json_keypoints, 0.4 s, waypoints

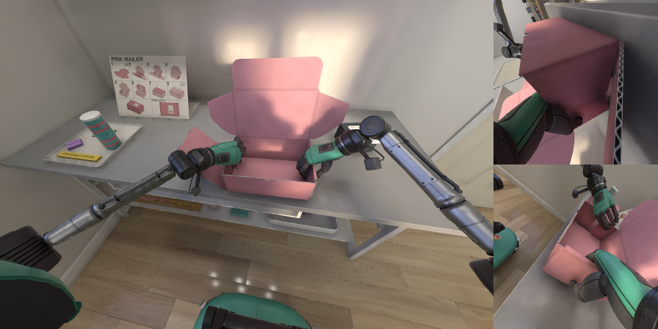R 527 -123 828, 0 0 -100, 5 100 0, 4, tips 16 42 121, 21 61 125, 4 62 124, -12 67 121, -27 65 109. L 593 148 862, 93 5 -36, -3 100 5, 0, tips 15 -40 124, 21 -53 125, 4 -53 125, -12 -47 121, -27 -50 109. Base. Head 10 38. Camera 152 15 1264, 67 14 -73, 17 -98 -3
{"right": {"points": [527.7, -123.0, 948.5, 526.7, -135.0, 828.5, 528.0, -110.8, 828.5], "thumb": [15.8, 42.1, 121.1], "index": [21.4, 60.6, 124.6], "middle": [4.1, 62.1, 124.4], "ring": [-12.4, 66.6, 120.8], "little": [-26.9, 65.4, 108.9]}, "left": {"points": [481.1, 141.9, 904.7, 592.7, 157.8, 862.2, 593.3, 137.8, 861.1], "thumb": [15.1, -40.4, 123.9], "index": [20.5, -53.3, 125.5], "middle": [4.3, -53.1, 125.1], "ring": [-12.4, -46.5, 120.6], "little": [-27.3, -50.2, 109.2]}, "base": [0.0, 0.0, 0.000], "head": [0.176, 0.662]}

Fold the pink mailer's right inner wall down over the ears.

{"right": {"points": [528.2, -124.1, 940.5, 526.8, -132.9, 820.4, 527.9, -112.9, 820.6], "thumb": [15.9, 42.1, 120.6], "index": [21.5, 61.5, 124.8], "middle": [4.4, 63.0, 124.5], "ring": [-12.4, 65.8, 120.8], "little": [-26.9, 66.2, 108.9]}, "left": {"points": [483.5, 142.8, 899.2, 594.4, 159.0, 855.2, 595.1, 139.1, 854.1], "thumb": [19.8, -59.9, 116.0], "index": [19.5, -39.8, 120.3], "middle": [4.4, -51.1, 124.1], "ring": [-11.8, -45.3, 120.0], "little": [-28.0, -50.8, 109.1]}, "base": [-0.2, 0.6, 0.000]}
